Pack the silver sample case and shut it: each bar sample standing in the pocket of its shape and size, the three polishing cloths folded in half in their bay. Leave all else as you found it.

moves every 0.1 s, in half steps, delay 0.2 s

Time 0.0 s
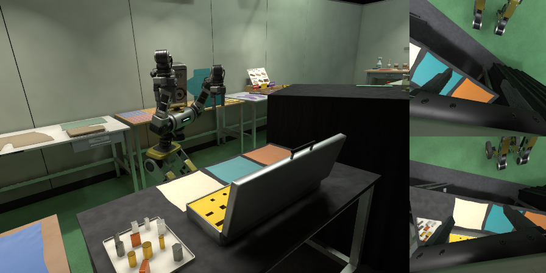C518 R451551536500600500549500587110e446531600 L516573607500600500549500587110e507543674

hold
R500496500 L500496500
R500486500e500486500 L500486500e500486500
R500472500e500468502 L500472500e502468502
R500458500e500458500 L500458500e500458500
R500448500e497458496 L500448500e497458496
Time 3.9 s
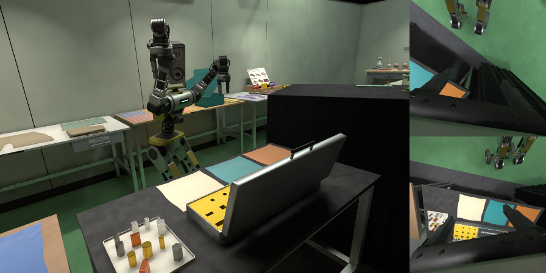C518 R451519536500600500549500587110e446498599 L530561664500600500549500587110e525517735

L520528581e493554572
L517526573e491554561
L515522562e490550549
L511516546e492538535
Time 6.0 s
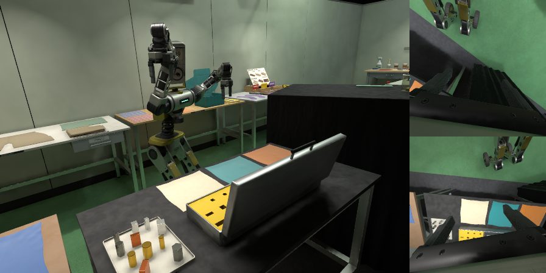C518 R449524535497600503559499581110e451501598 L536572693500600500549500587110e522538761

R482530498503522506500e531520494
R482530500501522506500e533522494
R480532502499524508500e537524496
R477530503497528508500e537528494
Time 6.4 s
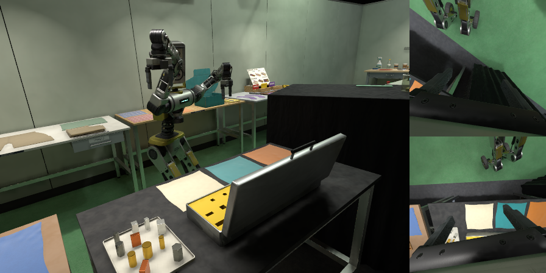C518 R445531534493600507570500571110e457504597 L536572693500600500549500587110e522538761

R475528505495530507500e539530495
R475528507493530507500e541534495
R473526507491528509500e541538493
R471522507489528511500e541542493
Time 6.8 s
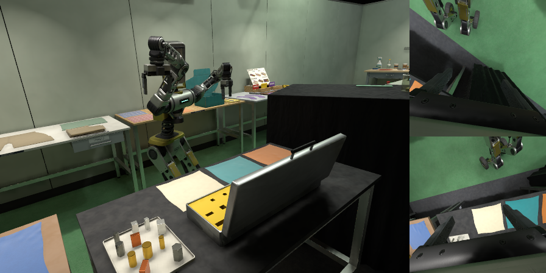C518 R441537535489599506583506556110e465510596 L536572693500600500549500587110e522538761

R469518506484526512500e541544493
R461516503480520516500e541550493
R452510498479508524500e540556487
R436502492480494534500e537562480
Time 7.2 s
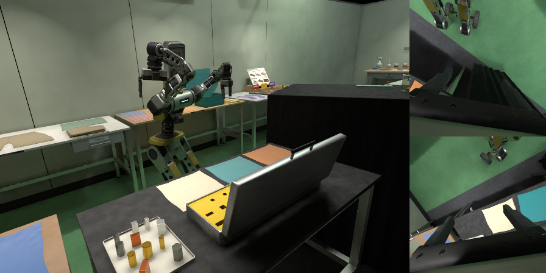C518 R434542537482598500592516536110e474519595 L536572693500600500549500587110e522538761

R425490485483482544500e531562476
R422476482492472553500e523560473
R423464485503468559500e516554470
R429456487511466560500e510550469
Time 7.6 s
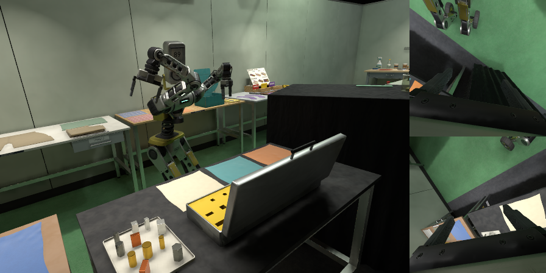C518 R421543535460590484584543533110e482531591 L536572693500600500549500587110e522538761

R435446488519468563500e508546471
R441438491526470566500e504546470
R448430494534472569500e501546472
R458424499540478571500e499548472
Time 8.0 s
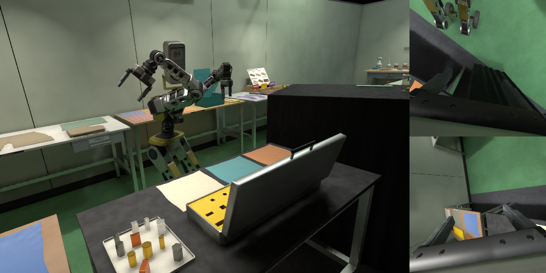C518 R406533532430567476547569554110e484542585 L536572693500600500549500587110e522538761

R468416502546482572500e497548471
R479410506550488573500e495548471
R493406507553494575500e493548473
R507402509557502575500e491552473
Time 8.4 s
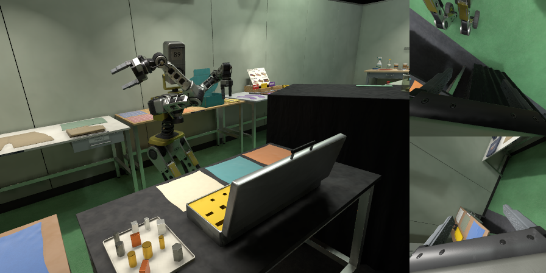C518 R396517531408531475499562579110e484552579 L536572693500600500549500587110e522538761

R523400511559510578500e487550472
R537400513561516578500e487554474
R555404513561524578500e485554476
R571408513559534578500e481552476
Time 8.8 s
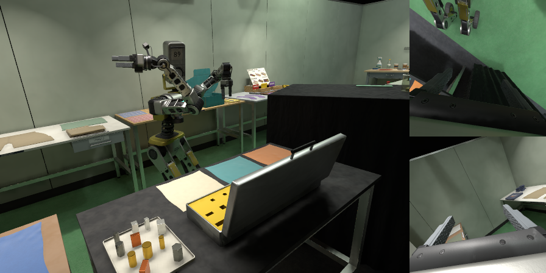C518 R397495533403486479477516596110e482562573 L536572693500600500549500587110e522538761

R589416513557542579500e477552475
R605424513555548581500e475552477
R620434510548556582500e474550479
R636444508542564584500e465550474
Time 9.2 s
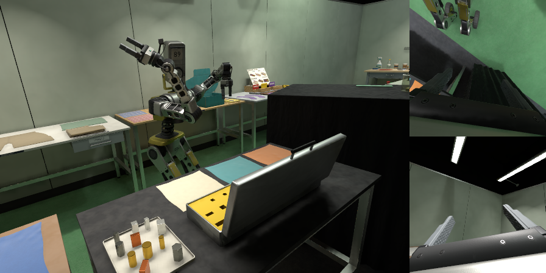C518 R412475536421441484506465594110e478573568 L536572693500600500549500587110e522538761

R657458505533570591500e455550468
R673476501520572599500e437550458
R660494493506556597500e418540446
R611504485498522580500e405516438
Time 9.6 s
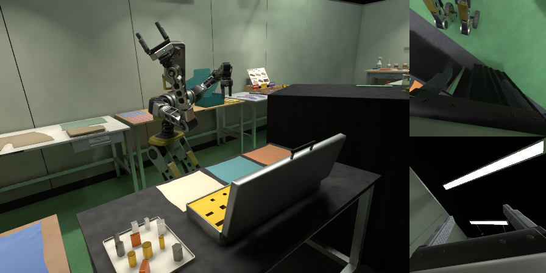C518 R447462539472405487577470556110e468586560 L536572693500600500549500587110e522538761

R554502486499490560500e401496440
R514494488505470543500e400482446
R489488491512460534500e397470451
R479488491517458528500e398468461
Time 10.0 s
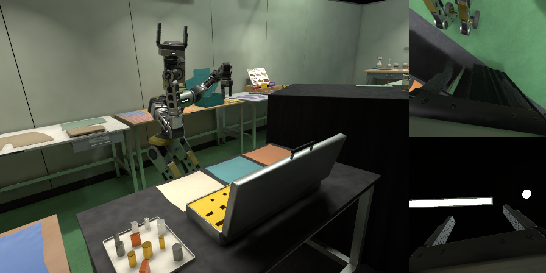C518 R467463536520403489589513545110e453588551 L536572693500600500549500587110e522538761

R476492495523460527500e399464470
R480496500527462529500e396462479
R488502503533462530500e399456488
R503510508540460533500e410454495
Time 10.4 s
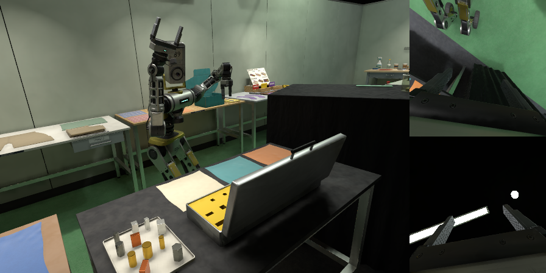C518 R464461534546412487567524570110e431581542 L536572693500600500549500587110e522538761

R529528510548460538500e417452502
R551544508551464540500e435454504
R564558508551470540500e455462507 Le500502500
R564568504550478538500e469470506 Le500502500
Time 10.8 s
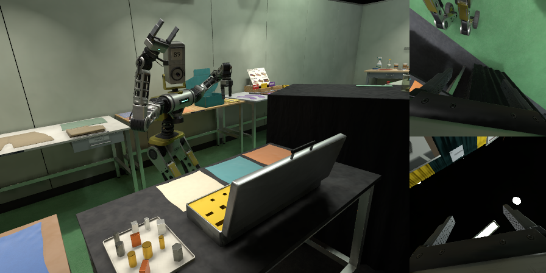C518 R465463536570432481537513592110e412571540 L536572693500600500549500587110e522538761

R558570501546484536500e479476506
R551572498542488533500e485478506
R543576495542492533500e483480506
R535582492542496533500e487486505
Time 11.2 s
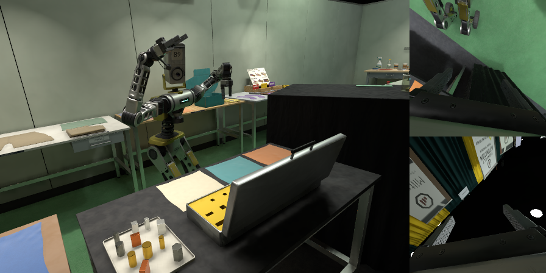C518 R479477537590463475520485597110e404565542 L536572693500600500549500587110e522538761

R527588489538500533500e485486506
R522598485536504537500e483492506
R513610479533506540500e483496506
R503624476531508546500e479500508
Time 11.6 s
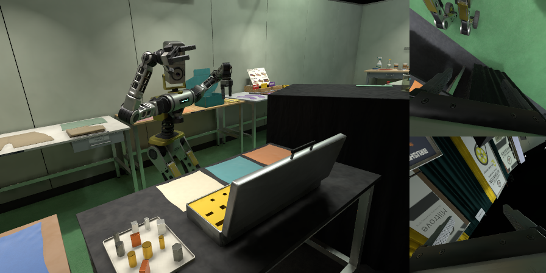C518 R487495535596494472524461589110e400561543 L536572693500600500549500587110e522538761

R493638473528510550500e479502508
R479646475524512555500e479506508
R466654480521510559500e474508511
R452650484521506561500e474506511
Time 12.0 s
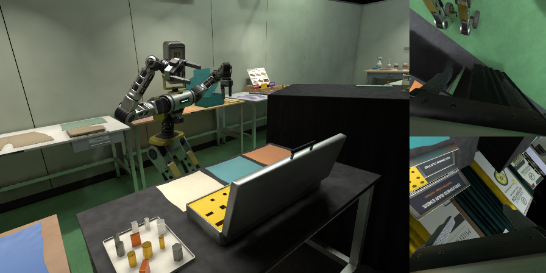C518 R488521530589532469544453576110e395561544 L536572693500600500549500587110e522538761

R441642491519504559500
R436630498517502556500
R431614506516498554500
R430600510516496550500
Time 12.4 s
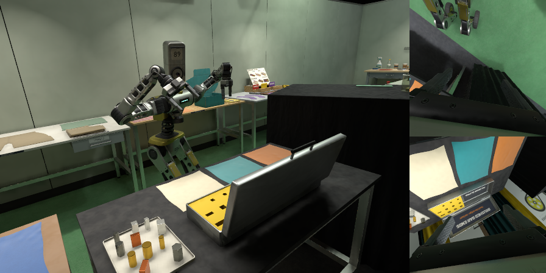C518 R478554526564571473566466567110e389563547 L536572693500600500549500587110e522538761

R432586512517496544500
R434572514515496540500
R438560517514496536500e487506506
R445550518514494530500e489508505
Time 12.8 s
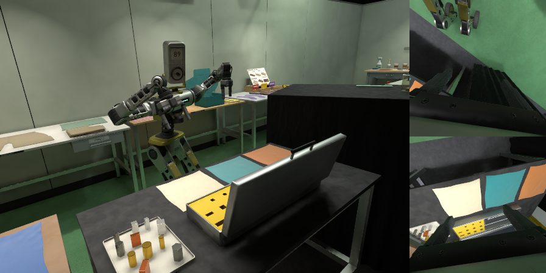C518 R463576528534593483574485566110e385564549 L536572693500600500549500587110e522538761

R452540514513494526500e489506505
R458530513510496521500e491502505
R466524512508496519500e492500503
R473518509508498515500e496500502
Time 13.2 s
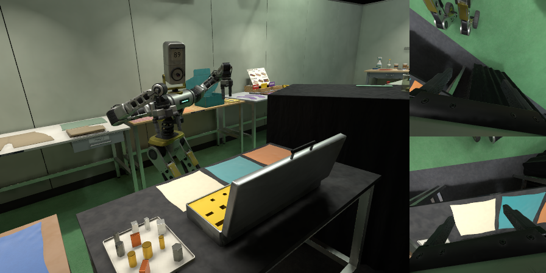C518 R450589532510599495573496568110e381565551 L536572693500600500549500587110e522538761

R481512506507498509500e496502502
R490506503503500504500e498502498
R496502502
hold
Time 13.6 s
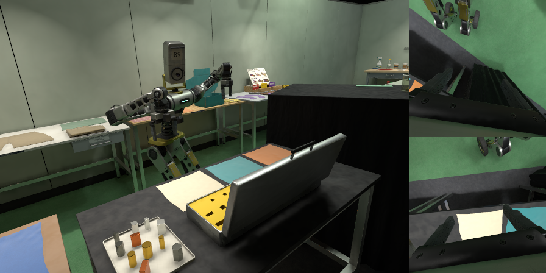C518 R445592533501600500572499569110e380565552 L536572693500600500549500587110e522538761

hold
hold
B500500498
B500500492
B500500483
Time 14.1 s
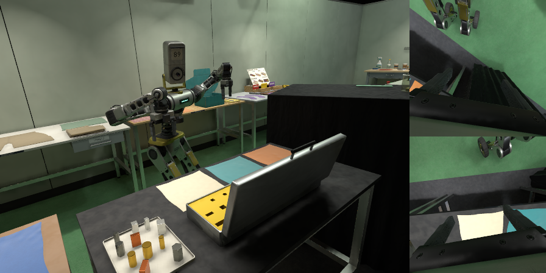C518 R444592534500600500573500569110e380566552 L536572693500600500549500587110e522538761

B500500473
L500500498 B500500463
R498500500 B500500454
B500500446
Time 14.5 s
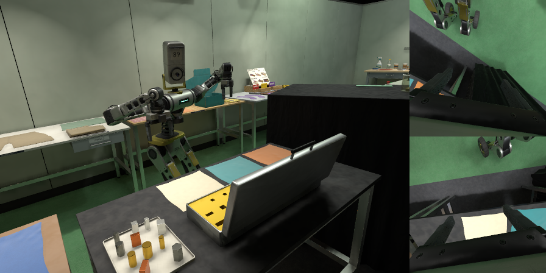C518 R438592534500600500576500565110e375566554 L537572689500600500553500585110e527538757

B500500439
B500500433
R498500500 B500500428
B500500425
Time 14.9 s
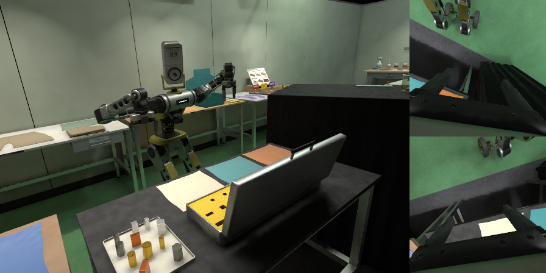C518 R416592535500600500585500552110e357566566 L539572672500600500566500575110e539538741

B500500422
L500500498 B500500420
B500500419
B500500420
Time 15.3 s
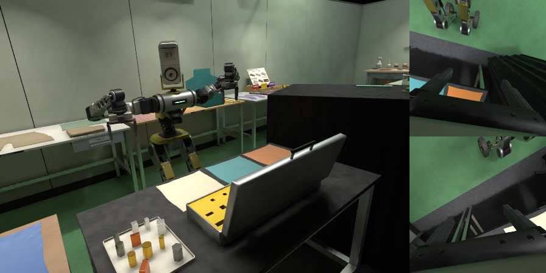C518 R382592545500600500596500529110e331566593 L537572646500600500583500556110e556538709

B500500422
B500500425
L500500502 B500500430
B500500436
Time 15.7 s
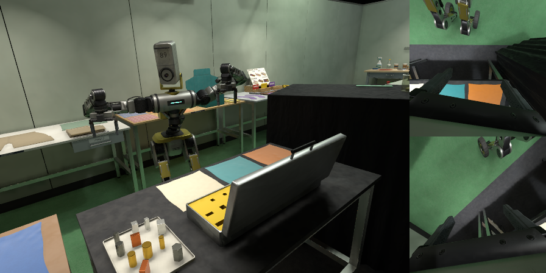C518 R358592559500600500600500508110e319566613 L530572625500600500593500537110e561538687

B500500443
B500500450
B500500458
R502500498 B500500466
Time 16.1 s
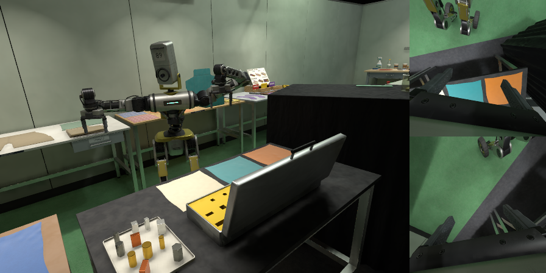C518 R337592577500600500599499489110e310566637 L519572608500600500598500518110e562538662

B500500476
L502500500 B500500486
R502500498 L502500502 B501500495
B508500500
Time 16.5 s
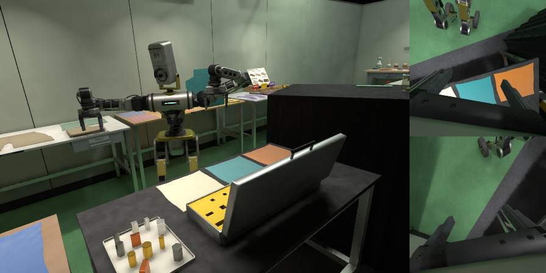C518 R328592588500600500598500478110e308566651 L512572600500600500600500508110e561538649

B518500501
B530500500
L500502496 B541500499
B550500499
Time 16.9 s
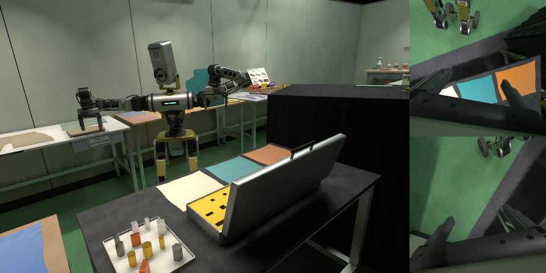C518 R328592585500600499597500477110e308566648 L512572596500600500600500507110e561538645

B557500500
B562500500
B565500500
B566500499
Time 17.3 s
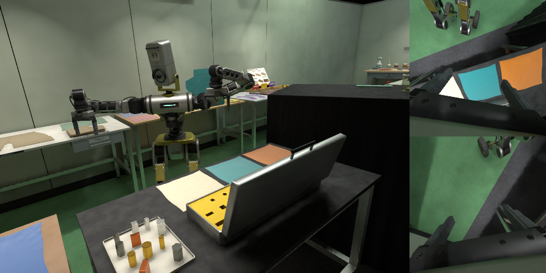C518 R330592564500600500597500477110e309566628 L513572575500600500600500507110e562538624

B565500499
B562500500
B556500500
B549500500
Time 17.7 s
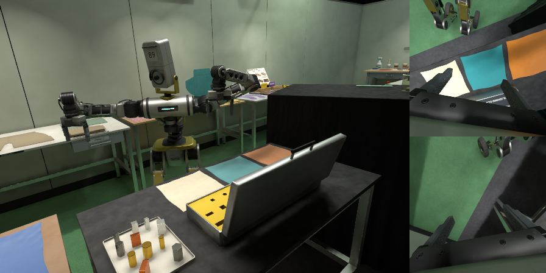C518 R332592533500600500597500477110e312566593 L516572543500600500600500507110e565538589

B540500500
B530500500
B518500500
B507500500
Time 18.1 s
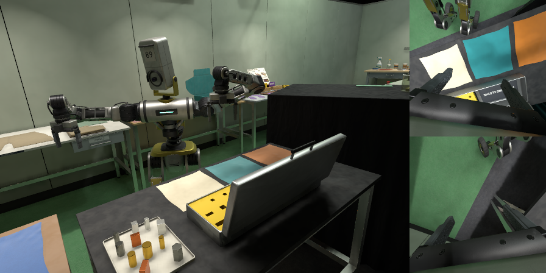C518 R333592514500600500597500477110e313566577 L517572524500600500600500507110e566538573

hold
B501500500
hold
B504500500
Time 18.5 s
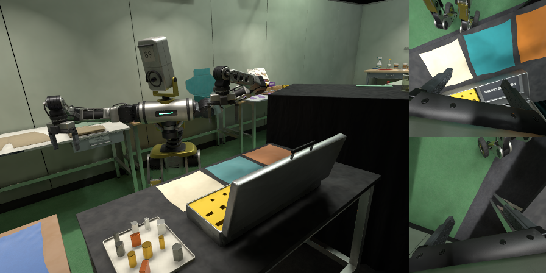C518 R333592510500600500597500477110e313566573 L517572520500600500600500507110e566538569

B505500500
B506500500
B506500500
B507500500
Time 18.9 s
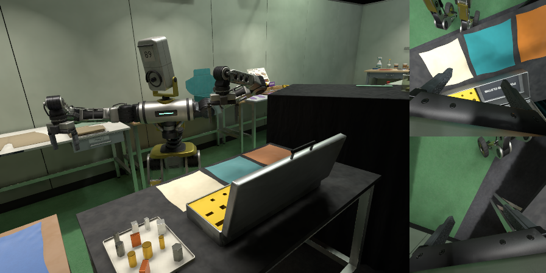C518 R333592508500600500597500477110e313566571 L517572519500600500600500507110e566538567

B507500500
B508500500
B509500500
B509500500
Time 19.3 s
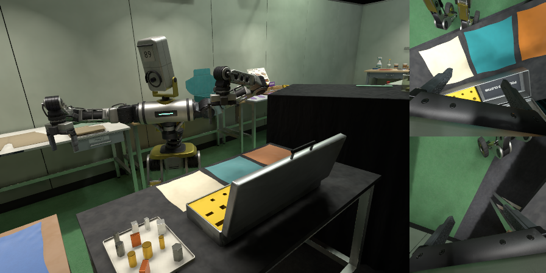C518 R334592505500600500597500477110e313566569 L518572516500600500600500507110e566538565

B510500500
B510500500
B510500500
B510500500
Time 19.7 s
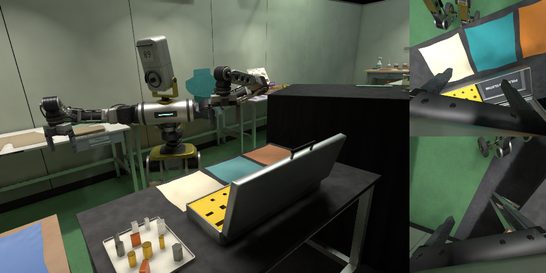C518 R334592501500600500597500477110e314566565 L518572512500600500600500507110e567538561

B511500500
B511500500
B511500500
B511500500
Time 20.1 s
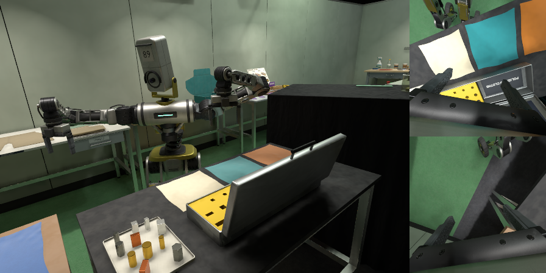C518 R334592497500600500597500477110e314566560 L518572507500600500600500507110e567538556

B510500500
B510500500
B510500500
B510500500
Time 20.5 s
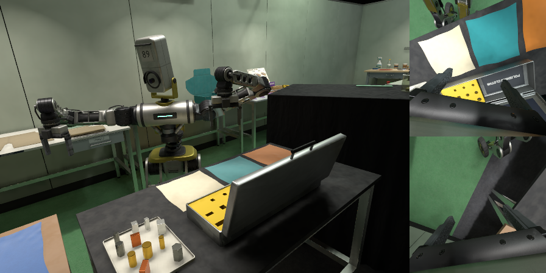C518 R335592492500600500597500477110e314566555 L518572503500600500600500507110e567538551

B509500500
B508500500
B508500500
B507500499
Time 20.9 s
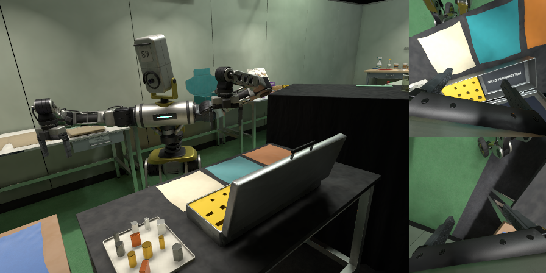C518 R335592488500600500597500477110e315566551 L519572498500600500600500507110e568538547

B506500499
B506500500
B505500501
B504500500
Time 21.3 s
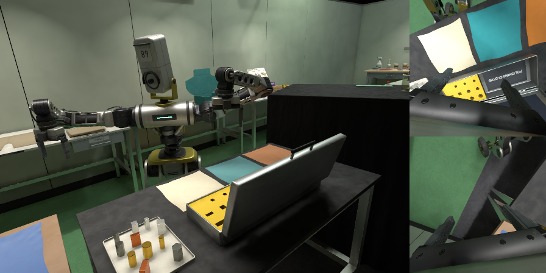C518 R335592485500600500597500477110e315566548 L519572495500600500600500507110e568538544

B503500500
hold
hold
hold
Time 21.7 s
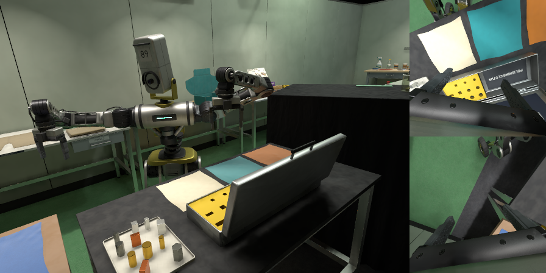C518 R335592483500600500597500477110e315566546 L519572493500600500600500507110e568538542

hold
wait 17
B500500504
B500500513
B500500524
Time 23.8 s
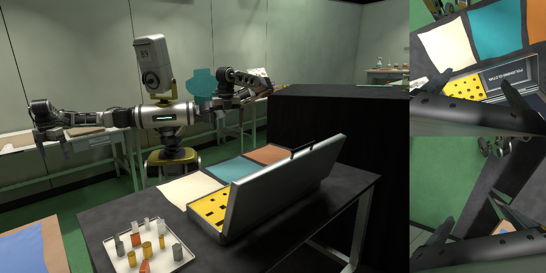C518 R335592483500600500597500477110e315566546 L519572493500600500600500507110e568538543

B500500534
R502500498 B500500542
L502500502 B500500550
B500500558
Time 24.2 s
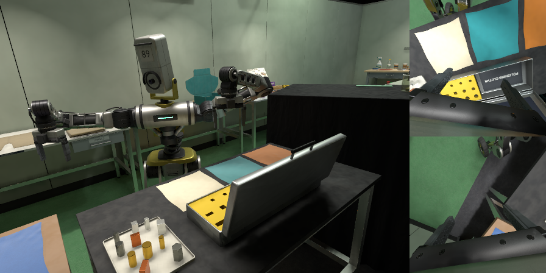C518 R341592476500600500599500483110e316566538 L523572498500600500599500513110e569538550

B500500565
B500500571
B500500575
R502500498 B500500578
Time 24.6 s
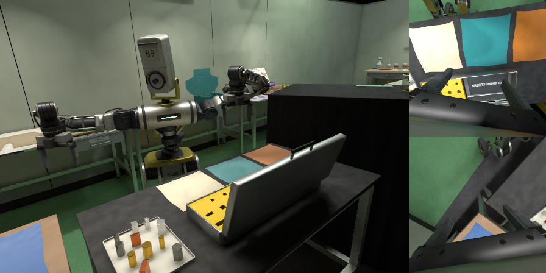C518 R357592459500600500600500500110e323565516 L533572513500600500595500530110e570538572

B500500580
R500500500 B500500580
B500500579
B500500577
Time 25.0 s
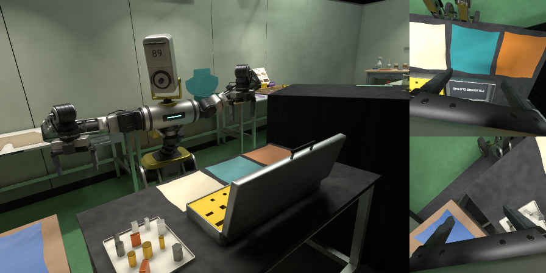C518 R384592442500600500597500524110e337565489 L543572535500600500586500551110e564538601

B500500574
B500500569
B500500563
B500500556
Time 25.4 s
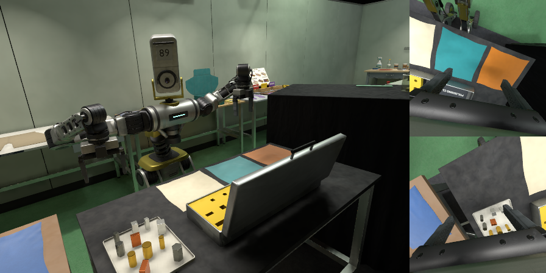C518 R417592431500600500588500548110e362565462 L547572562500600500570500572110e549538633

B500500549
R498500500 B500500540
B500500530
R498500500 L500500498 B500500520
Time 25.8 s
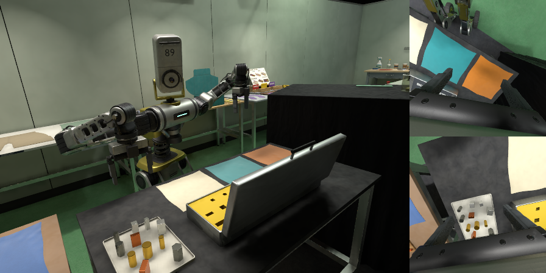C518 R437592428500600500580500560110e375565453 L546572577500600500558500581110e539538646

B500500511
R498500500 L500500498
hold
hold
